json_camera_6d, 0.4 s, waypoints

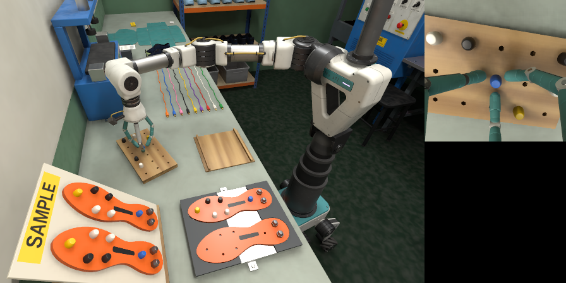R -276 19 947, -1 73 68, -27 -66 70, 28, tips 0 -20 200, 18 11 199, -17 10 200. Base. Camera 1529, 2 -74 -67
{"arm": {"position": [-0.276, 0.019, 0.947], "rotation": [-0.962, 0.174, -0.209, -0.271, -0.656, 0.705], "gripper": 0.028, "thumb": [0.000, -0.020, 0.200], "index": [0.018, 0.011, 0.199], "middle": [-0.017, 0.010, 0.200]}, "base": [0.000, 0.000, 0.000]}

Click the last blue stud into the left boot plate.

{"arm": {"position": [-0.276, 0.019, 0.947], "rotation": [-0.962, 0.173, -0.210, -0.272, -0.655, 0.705], "gripper": 0.016, "thumb": [0.000, -0.014, 0.200], "index": [0.014, 0.008, 0.199], "middle": [-0.011, 0.006, 0.200]}, "base": [0.000, 0.000, 0.000]}
